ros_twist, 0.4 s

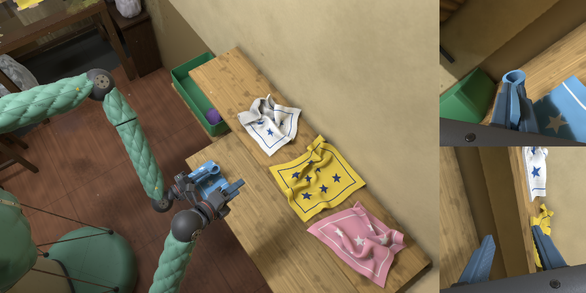R 802 -312 1123, 94 14 -31, 31 4 95, 50. L 787 -124 861, 100 1 0, 1 -64 -77, 6. Base. Camera 595 -554 2079, 23 37 -90, 84 -55 -2

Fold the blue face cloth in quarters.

right_twist: {linear: {x: 0.000, y: 0.000, z: 0.000}, angular: {x: 0.00, y: 0.00, z: 0.00}}
right_gripper: {position: 0.050}
left_twist: {linear: {x: 0.000, y: -0.008, z: -0.003}, angular: {x: 0.07, y: 0.01, z: 0.00}}
left_gripper: {position: 0.005}
cmd_vel: {linear: {x: 0.000, y: 0.000}, angular: {z: 0.000}}
